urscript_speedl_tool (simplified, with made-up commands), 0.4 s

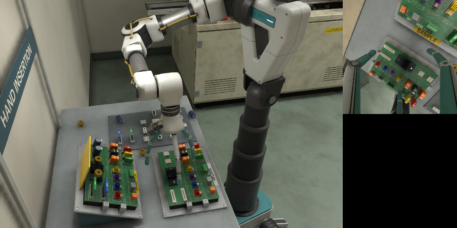R 1 796 737, 4 98 -20, -22 20 96, 172, tips 0 -86 202, 82 47 200, -82 47 200. Base. Camera 892, 0 61 79, 100 1 0

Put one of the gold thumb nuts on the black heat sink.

speedl(in_tool([0.000, 0.000, 0.000, 0.00, 0.00, 0.00]), a=5)
rq_move(17)
set_thumb([0.000, 0.031, 0.010])
set_index([-0.028, -0.014, 0.010])
set_middle([0.028, -0.015, 0.010])
set_base([0.000, 0.000, 0.000])
